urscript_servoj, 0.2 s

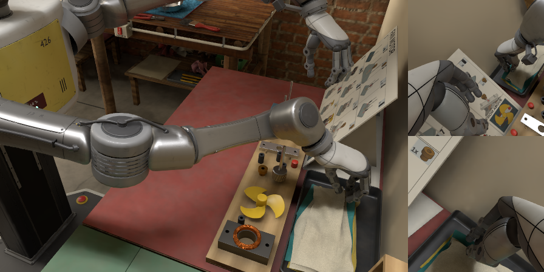R joints 86 11 -81 51 49 -53 67, 864 95 67, 15 5 -99, 98 10 16, 5, tips 17 39 134, 26 59 137, 7 60 135, -11 60 131. L joints 78 68 -58 95 86 -63 22, 747 286 232, 1 -7 -100, -91 42 -4, 39, tips 14 -23 134, 25 -79 136, 7 -79 135, -11 -80 132. Torso joints 560. Base. Camera 785 -551 677, -30 72 -63, 92 39 1
servoj([1.5019, 0.1980, -1.4132, 0.8847, 0.8584, -0.9288, 1.1756]) # right
rq_move(243) # right
set_thumb([0.017, 0.039, 0.134]) # right
set_index([0.026, 0.059, 0.137]) # right
set_middle([0.007, 0.060, 0.135]) # right
set_ring([-0.011, 0.060, 0.131]) # right
servoj([1.3680, 1.1907, -1.0161, 1.6529, 1.5011, -1.1067, 0.3877]) # left
rq_move(158) # left
set_thumb([0.014, -0.023, 0.134]) # left
set_index([0.025, -0.079, 0.136]) # left
set_middle([0.007, -0.079, 0.135]) # left
set_ring([-0.011, -0.080, 0.132]) # left
set_torso([0.560])
set_base([0.000, 0.000, 0.0000])

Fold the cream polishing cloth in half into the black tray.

rq_move(196) # right
set_thumb([0.015, 0.030, 0.134]) # right
set_index([0.025, 0.073, 0.136]) # right
set_middle([0.007, 0.070, 0.135]) # right
set_ring([-0.011, 0.070, 0.131]) # right
set_base([0.000, 0.000, 0.0002])
